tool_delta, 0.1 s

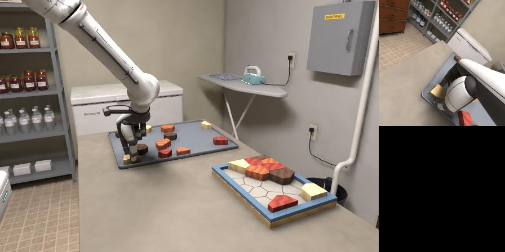R -222 408 903, 0 100 0, -50 0 86, 23, tips 21 36 176, 21 97 178, 9 62 93, -14 58 84, -30 58 75. Base. Camera 1283, -1 32 95, 100 2 0

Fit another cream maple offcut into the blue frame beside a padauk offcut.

R500500490500500500485t501506499i501495499m500500499r499501499l501500500 B500500500
